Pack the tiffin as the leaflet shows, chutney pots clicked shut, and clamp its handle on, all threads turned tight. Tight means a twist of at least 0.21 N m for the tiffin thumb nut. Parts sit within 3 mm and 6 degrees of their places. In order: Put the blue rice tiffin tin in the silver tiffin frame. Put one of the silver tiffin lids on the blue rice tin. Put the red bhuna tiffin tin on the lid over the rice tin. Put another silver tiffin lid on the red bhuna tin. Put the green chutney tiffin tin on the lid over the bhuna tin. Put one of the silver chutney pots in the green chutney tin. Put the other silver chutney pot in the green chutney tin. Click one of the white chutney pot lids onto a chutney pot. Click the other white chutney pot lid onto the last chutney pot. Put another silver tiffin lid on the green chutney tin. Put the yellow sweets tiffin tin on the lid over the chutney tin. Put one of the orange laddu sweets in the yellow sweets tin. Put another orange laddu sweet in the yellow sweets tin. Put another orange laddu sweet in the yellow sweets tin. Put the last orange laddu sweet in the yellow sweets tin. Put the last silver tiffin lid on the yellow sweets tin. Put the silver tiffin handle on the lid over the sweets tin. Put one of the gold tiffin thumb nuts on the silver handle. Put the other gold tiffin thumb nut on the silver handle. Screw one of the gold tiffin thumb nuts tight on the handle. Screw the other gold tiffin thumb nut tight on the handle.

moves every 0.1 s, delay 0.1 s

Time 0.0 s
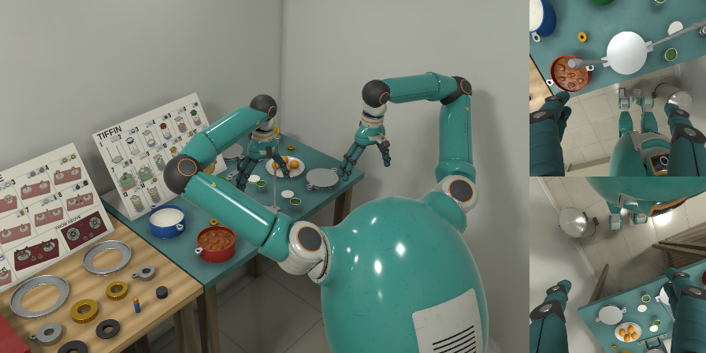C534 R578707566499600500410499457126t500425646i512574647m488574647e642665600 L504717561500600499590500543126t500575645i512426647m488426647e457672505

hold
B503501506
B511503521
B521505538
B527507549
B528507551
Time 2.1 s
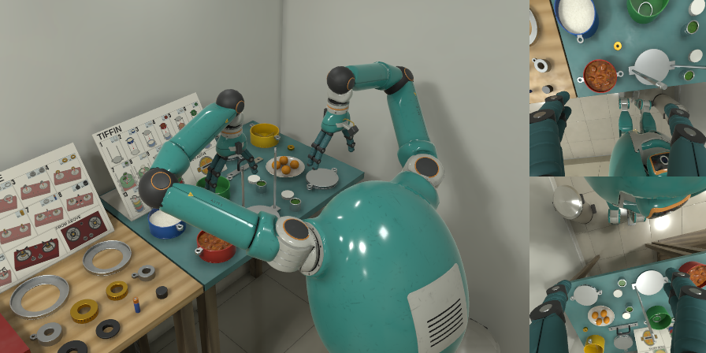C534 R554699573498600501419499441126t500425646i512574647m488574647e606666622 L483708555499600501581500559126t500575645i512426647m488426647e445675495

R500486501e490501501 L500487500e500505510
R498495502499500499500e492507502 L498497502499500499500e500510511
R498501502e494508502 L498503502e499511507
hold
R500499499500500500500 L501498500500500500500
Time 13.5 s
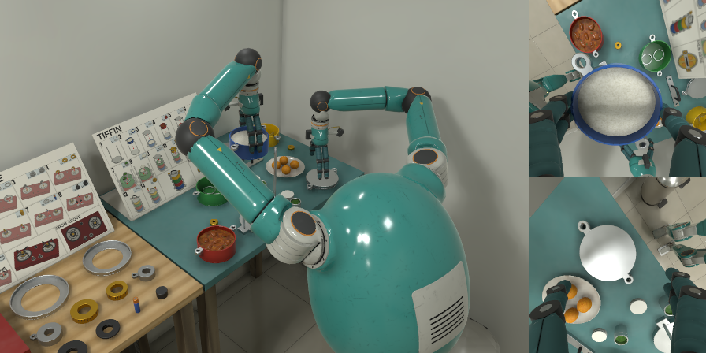C534 R552747635500600500518500402126t500425646i512574647m488574647e626687628 L496695586499600501472499596109t500563647i512437647m488437647e463657521

R506507506 L508503495500504499500
R501501502
hold
hold
hold
hold
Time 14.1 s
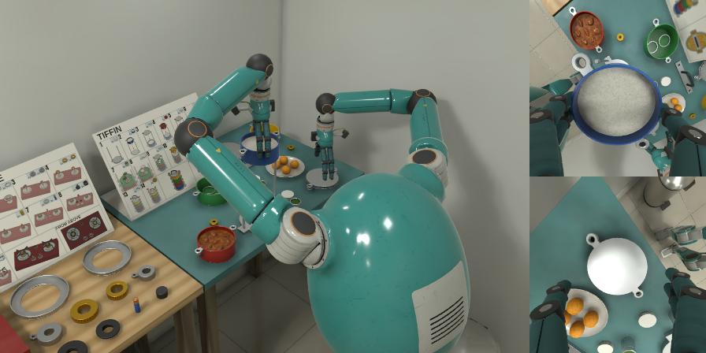C534 R555750639500600500517501402126t500425646i512574647m488574647e629688628 L502697582500600502482499598109t500563647i512437647m488437647e463656520

L499510502
L499520504
L499524503
L500521501500501500500
L500512500
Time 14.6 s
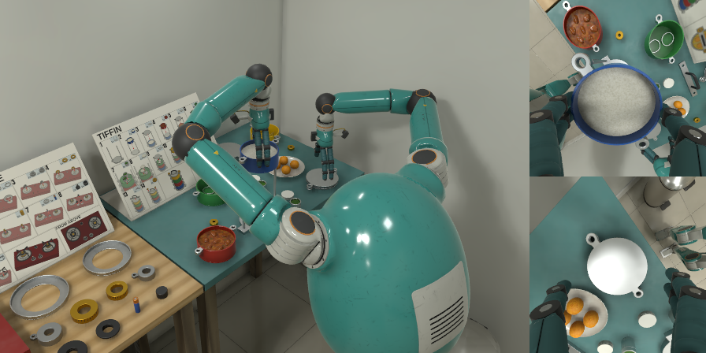C534 R555750639500600500517500402126t500425646i512574647m488574647e629688628 L501705583500600501482499598109t500563647i512437647m488437647e461660520

L500503500500500500500
hold
L501498500
hold
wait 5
L501502500
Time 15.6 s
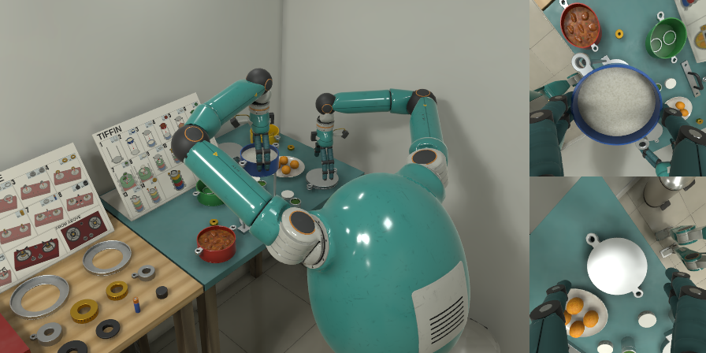C534 R555750639500600500517501402126t500425646i512574647m488574647e629688628 L501707583501600501482499598109t500563647i512437647m488437647e461661521

L501504500
L500505499
L500504499
L500504500
L500505500
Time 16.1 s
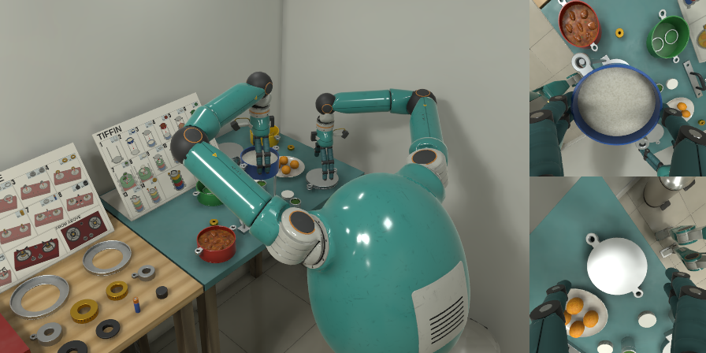C534 R555750639500600500517501402126t500425646i512574647m488574647e629688628 L502710583501600501482499598109t500563647i512437647m488437647e460662521

L500505500
L500504500
L500502500
hold
L500499500
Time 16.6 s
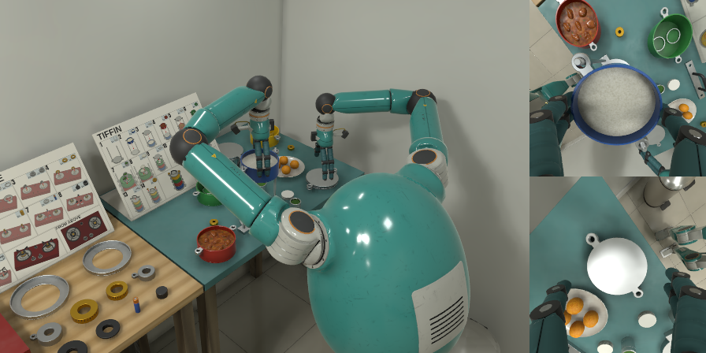C534 R555750639500600500517501402126t500425646i512574647m488574647e629688628 L502713583501600501482499598109t500563647i512437647m488437647e459663521

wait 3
L500513500
L500528500
L500537500
L500540500
L500542500e495517503
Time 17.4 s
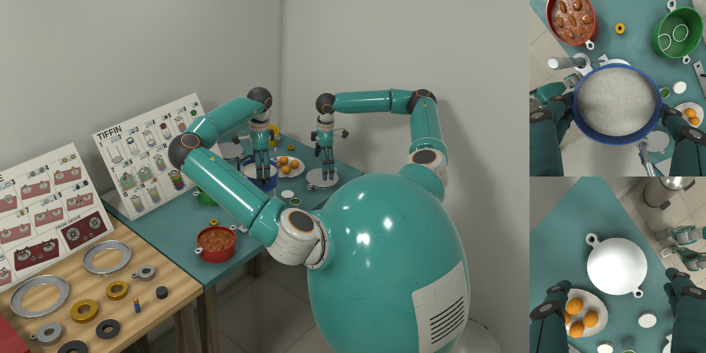C534 R555750639500600500517500402126t500425646i512574647m488574647e629688628 L502723583501600501482499598109t500563647i512437647m488437647e458668522

L500542500e496516503
L500541500
L500541500
L500535500
L500527500
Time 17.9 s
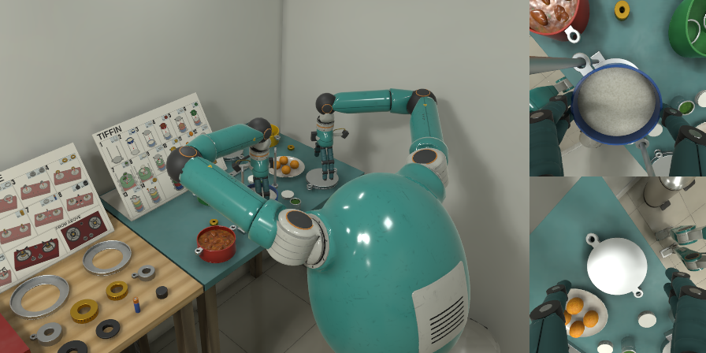C534 R555750639500600500517501402126t500425646i512574647m488574647e629688628 L502747583501600501482499598109t500563647i512437647m488437647e455679524

L500519499
L500511499
L500504500
hold
hold
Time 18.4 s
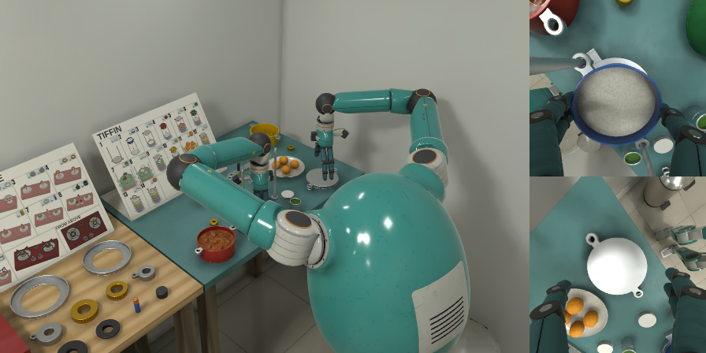C534 R555750639500600501517501402126t500425646i512574647m488574647e629688628 L502757583501600501482499598109t500563647i512437647m488437647e455684525

R501510501 Lt500489502i500509502m500509502
R502520501 L500499500t500499500i500500501m500500501
R502524501499499499500 L500491500t500501500i500498500m500498500
R501522501 L501481500t500503500i500498500m500498500
R501518500500500500500 L500466500t500504500i500497500m500497500
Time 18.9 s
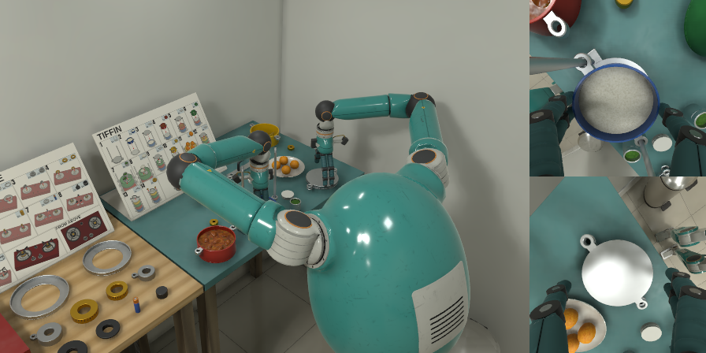C534 R556759640501600499518499402126t500425646i512574647m488574647e629691628 L502754583501600501482499598113t500564646i512435647m488435647e455684525

R501512500 L500454500t500509500i500493500m500493500
R500506500 L500445500t500508500i500493500m500493500e506471495
L500439500499500501500t500506499e508469495
L501438499e510470496
L500439500499500500500m500500499e511471496
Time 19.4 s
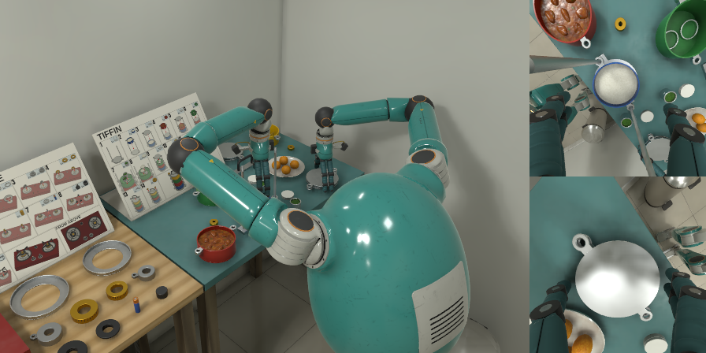C534 R556763640501600500518500402126t500425646i512574647m488574647e628694629 L502726583500600501482499598126t500574646i512426647m488426647e457671522

L500446500
L500457500
L500474500m500499500
L500489500i500500499
hold
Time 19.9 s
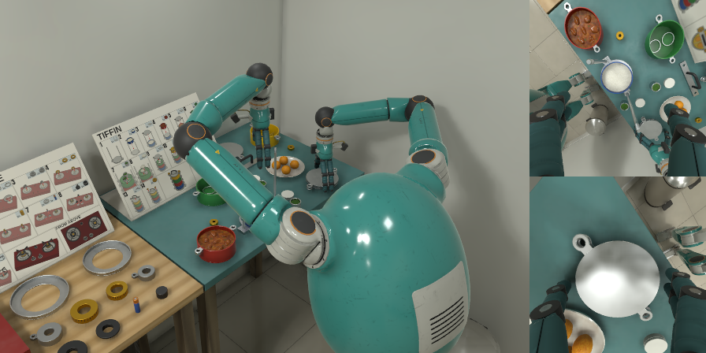C534 R556763640500600500518500402126t500425646i512574647m488574647e628694629 L501703583500600500482500598126t500575646i512426647m488426646e462659521

L500499500
Li500499500
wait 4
L500501500
hold
hold
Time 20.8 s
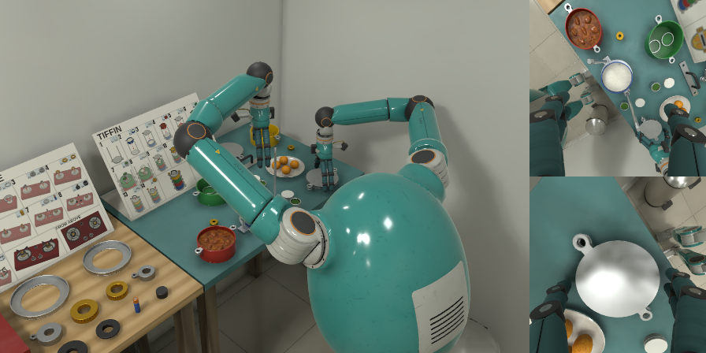C534 R556763640500600500518500402126t500425646i512574647m488574647e628694629 L502703583500600500482500598126t500575646i512426647m488426647e462659521

hold
Rt500508500i500492500m500492500 L493509492
Rt500512500i500488500m500488500 L484518483
Rt500511500i500489500m500489500 L476527475
Rt500509499i500492499m500492499 L472532470500499500500
Rt500500502i500500501m500500501 L470536467
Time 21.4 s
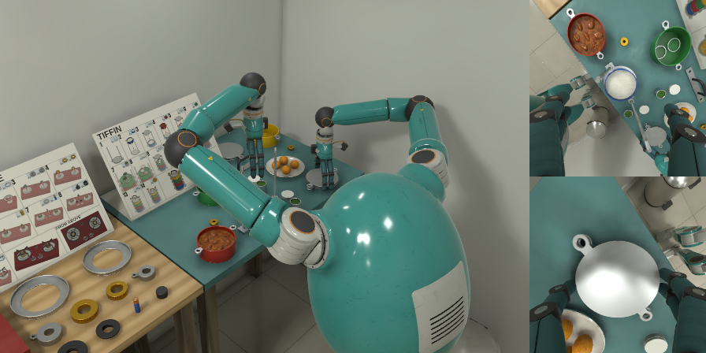C534 R556763640500600500518500402112t500435646i512563647m488564647e628694629 L495710577500600500482500598126t500575646i512426647m488426647e456663514

Rt500507503i500496502m500495502 L470536467
Rt500514504i500491503m500490503 L469536466499500500500
L469535467e487512459
Rt500516501i500488501m500487501 L470537467
L472537469
